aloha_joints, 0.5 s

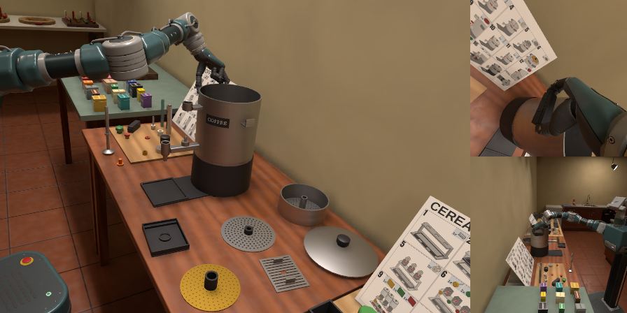R joints 107 45 -97 72 67 -85 33, 665 -334 296, -18 -30 -94, 96 -25 -10, 74, tips 15 3 125, 22 92 125, 5 92 125, -10 43 56, -22 42 51. Torso joints 610. Base. Camera -171 -1206 656, 68 58 -45, 69 -71 12
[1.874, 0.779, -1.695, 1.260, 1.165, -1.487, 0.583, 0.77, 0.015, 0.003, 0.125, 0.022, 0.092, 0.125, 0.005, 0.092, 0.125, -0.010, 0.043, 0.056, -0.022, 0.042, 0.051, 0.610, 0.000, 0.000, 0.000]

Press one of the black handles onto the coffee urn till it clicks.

[1.856, 0.807, -1.707, 1.325, 1.114, -1.462, 0.658, 0.62, 0.018, 0.034, 0.122, 0.022, 0.077, 0.126, 0.006, 0.075, 0.124, -0.010, 0.043, 0.056, -0.022, 0.042, 0.051, 0.609, 0.000, 0.000, 0.000]
